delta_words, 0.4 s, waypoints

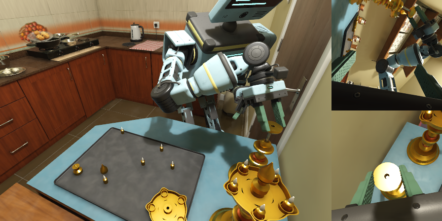R 306 312 379, 20 77 -61, -95 1 -31, 46. L 361 456 697, -56 -21 -80, 25 -97 8, 110. Base. Camera 578, -1 56 83, 100 1 0

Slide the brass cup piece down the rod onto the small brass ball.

R down 17 tipaway 0 close 10 L right 0 B500500500
